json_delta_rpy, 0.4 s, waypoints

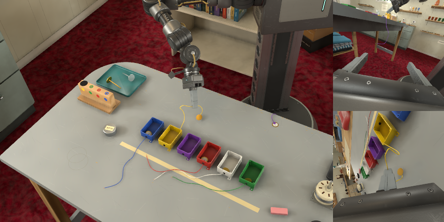R 443 -516 923, 73 -1 -68, -64 -34 -68, 0. L 473 138 745, -14 -98 -13, -99 14 -3, 110. Camera 1514 -609 2062, -68 -2 -73, 7 99 -8

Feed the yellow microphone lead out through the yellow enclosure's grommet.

{"right": {"position": {"x": -1.0, "y": 1.2, "z": -23.7}, "rotation": {"roll": 0.4, "pitch": 0.0, "yaw": -0.1}}, "left": {"position": {"x": 0.5, "y": -0.1, "z": -0.5}}}
